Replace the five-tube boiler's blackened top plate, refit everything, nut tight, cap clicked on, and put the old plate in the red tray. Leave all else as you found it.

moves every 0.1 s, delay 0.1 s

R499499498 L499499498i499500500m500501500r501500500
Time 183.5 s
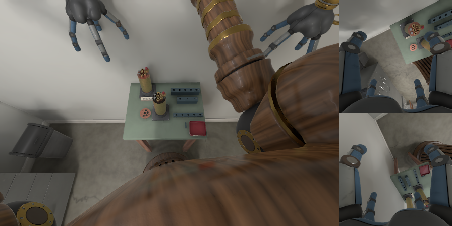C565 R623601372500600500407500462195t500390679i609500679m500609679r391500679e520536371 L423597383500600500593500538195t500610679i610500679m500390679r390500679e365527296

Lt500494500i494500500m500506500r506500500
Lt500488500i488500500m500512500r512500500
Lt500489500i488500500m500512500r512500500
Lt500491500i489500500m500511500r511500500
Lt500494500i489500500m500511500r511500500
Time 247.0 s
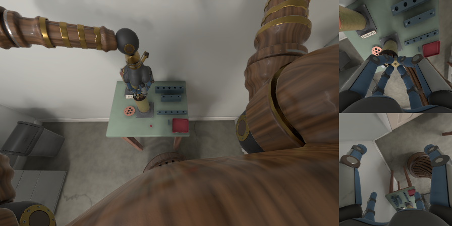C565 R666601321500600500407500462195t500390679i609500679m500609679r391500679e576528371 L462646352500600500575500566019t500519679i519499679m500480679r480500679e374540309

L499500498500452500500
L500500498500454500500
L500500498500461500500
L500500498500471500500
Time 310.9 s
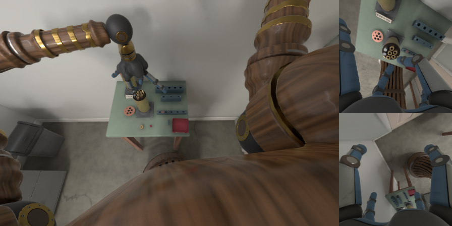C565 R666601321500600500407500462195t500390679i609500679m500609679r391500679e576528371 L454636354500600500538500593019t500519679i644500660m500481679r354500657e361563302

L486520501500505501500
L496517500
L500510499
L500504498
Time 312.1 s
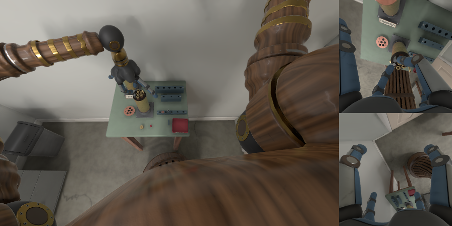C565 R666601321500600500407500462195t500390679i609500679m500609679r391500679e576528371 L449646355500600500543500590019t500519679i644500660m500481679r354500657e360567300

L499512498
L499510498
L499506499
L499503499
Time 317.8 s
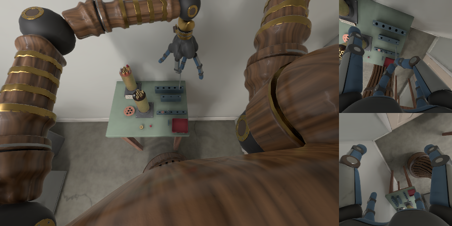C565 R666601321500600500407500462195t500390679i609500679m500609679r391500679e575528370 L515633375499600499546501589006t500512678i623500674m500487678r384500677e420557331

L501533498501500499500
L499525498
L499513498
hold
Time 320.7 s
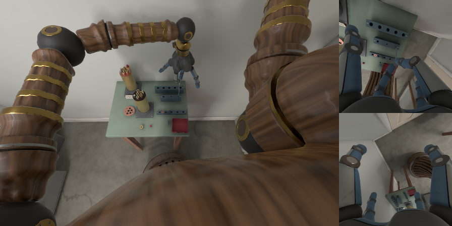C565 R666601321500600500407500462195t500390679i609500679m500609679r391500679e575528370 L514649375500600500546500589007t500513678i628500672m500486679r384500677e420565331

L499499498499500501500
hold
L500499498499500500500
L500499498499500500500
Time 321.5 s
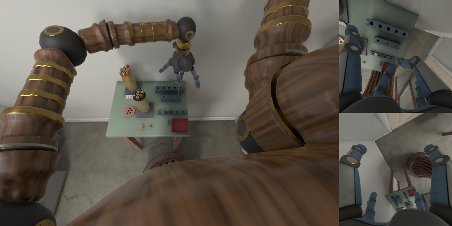C565 R666601321500600500407500462195t500390679i609500679m500609679r391500679e575528370 L514649375499600498546502589007t500513678i628500672m500486679r384500677e421565331

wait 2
L499499499
L499500499
L499501498
L499502498
L499503498
L499503498
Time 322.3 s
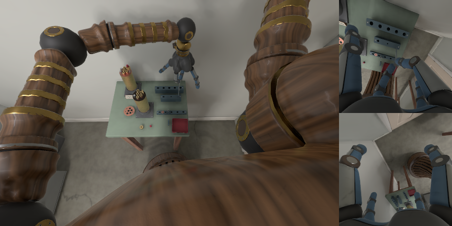C565 R666601321500600500407500462195t500390679i609500679m500609679r391500679e575528370 L514651375499600498546502589007t500513678i628500672m500486679r384500677e421566331

hold
L500500499
hold
L499499498
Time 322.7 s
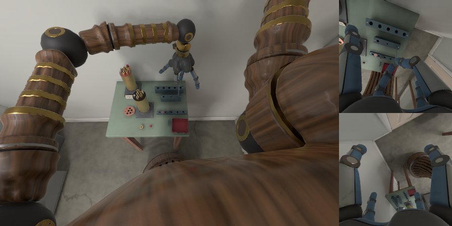C565 R666601321500600500407500462195t500390679i609500679m500609679r391500679e575528370 L514651375499600498546502589007t500513678i628500672m500486679r384500677e421567331

L499499498
L500503498500500501500
L501507498
L502511498501500501500
L502514498501500501500
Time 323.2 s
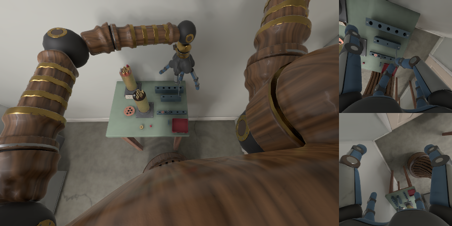C565 R666601321500600500407500462195t500390679i609500679m500609679r391500679e575528370 L514654375498600498546503589007t500513678i628500672m500486679r384500677e423568332

L501514498
L499513498
L499510498
L499506498
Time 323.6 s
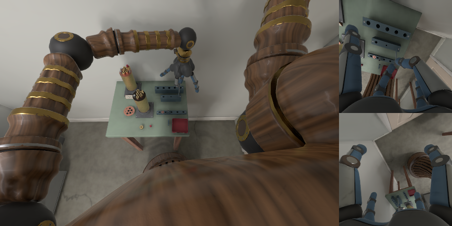C565 R666601321500600500407500462195t500390679i609500679m500609679r391500679e575528370 L515660375497600498546503589007t500513678i628500672m500486679r384500677e424571332

L499502499
hold
hold
hold
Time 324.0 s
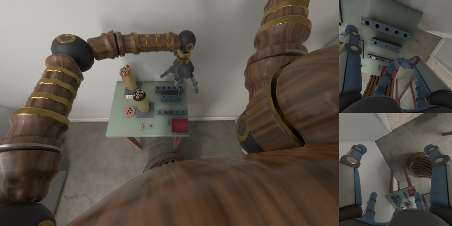C565 R666601321500600500407500462195t500390679i609500679m500609679r391500679e575528370 L515662375497600498546503589007t500513678i628500672m500486679r384500677e424571332

L500499498t500497498m500506497
Lt500499500m500501500
Lt500501500m500499500
Lt500501500m500498500
Lt500502499m500498499
Lt500503499m500497499
Lt500508500i507500495m500492500r487500493
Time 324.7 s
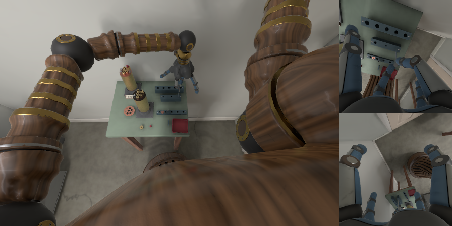C565 R666601321500600500407500462195t500390679i609500679m500609679r391500679e575528370 L515662375497600498546503589014t500517678i628500672m500483678r384500677e424571332

Li511500492r483500491
Li509500493r480500488
Li513500490r484500489
Lr486500490
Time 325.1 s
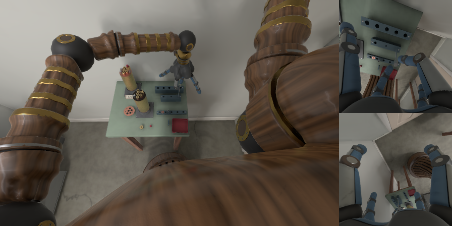C565 R666601321500600500407500462195t500390679i609500679m500609679r391500679e575528370 L515662375497600498546503589027t500523679i635500667m500477679r365500666e424571332

Li510500492r490500492
Li505500496
Li504500496
hold
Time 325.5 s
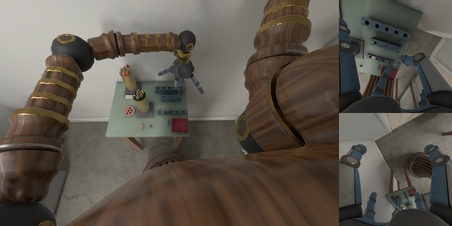C565 R666601321500600500407500462195t500390679i609500679m500609679r391500679e575528370 L515662375497600498546503589027t500523679i643500660m500477679r355500658e424571332

L499496499t500498500m500502500r499500499
L499492499t500497498i503500498m500506497r501500501
L495485497500499500500t500498500i504500496m500502500r499500499
L488479494500498500500t500498499m500503498r500500501
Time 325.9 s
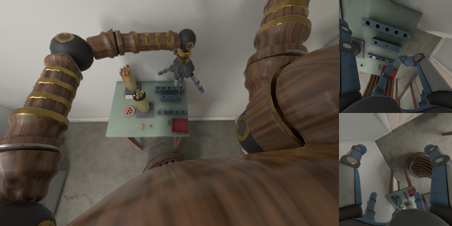C565 R666601321500600500407500462195t500390679i609500679m500609679r391500679e575528370 L513657374497600498545503589021t500521678i644500659m500480678r355500658e423570331

L477477490500496500500t500495498i498500501m500508496r505500504e476493496
L465479485500493500500t500501501i502500499m500499501r500500499e464492493
L458481482500492499500t500498499i499500501m500504499r501500501e457492490
L455482482500492499500t500502502i502500498m500496503r494500495
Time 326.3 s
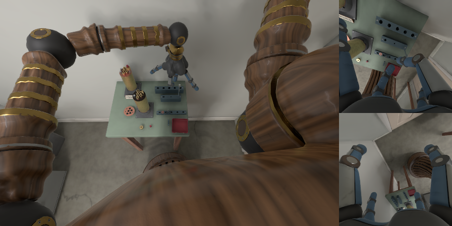C565 R666601321500600500407500462195t500390679i609500679m500609679r391500679e575528370 L501649369498600499537501593017t500519678i645500658m500482677r360500663e407565328

L456481482500491500500t500498499i500500501m500502499r495500496
L456482482500491500500t500494497i495500504m500508496r501500500
L457482482499491500500t500499500i501500499m499500500r499500499
L456482482499491500500t500497499i498500502m500504498r501500501
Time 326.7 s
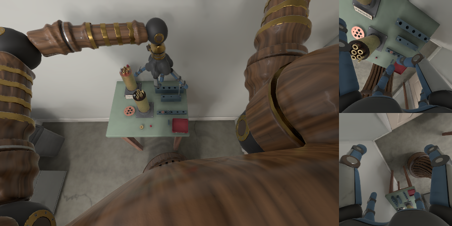C565 R666601321500600500407500462195t500390679i609500679m500609679r391500679e576528371 L480641361499600500523500597010t500516677i643500660m500486676r356500660e387560320

L455482482500492500500t500495498i494500505m500508496r508500506
L455482482500492500500t500503502i503500498m500495503r498500499
L456481482499491500500
L456481482499491500500
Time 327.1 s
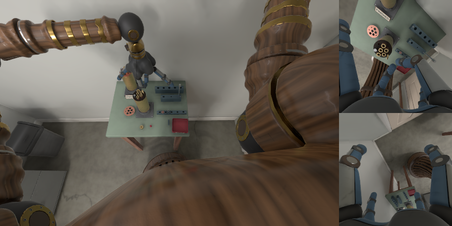C565 R666601321500600500407500462195t500390679i609500679m500609679r391500679e576528371 L461633354500600500510500600015t500518678i645500658m500483678r356500659e370554309

L460492483499491500500
L468511487500490500500e478510480
L480527492500491500500
L491532496499494500500
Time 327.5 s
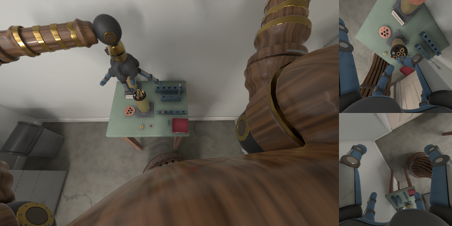C565 R666601322500600500407500462195t500390679i609500679m500609679r391500679e576528371 L450637350500600501497499600019t500519679i646500658m500481679r354500658e359557299

L498528498499497501500
L501519499
L501510498501499500500
hold
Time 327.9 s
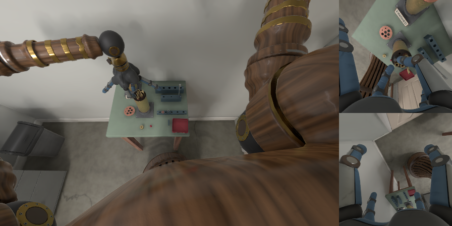C565 R666601321500600500407500462195t500390679i609500679m500609679r391500679e576528370 L450647349500600500494500600019t500519679i646500658m500481679r354500658e359562299

hold
hold
hold
hold
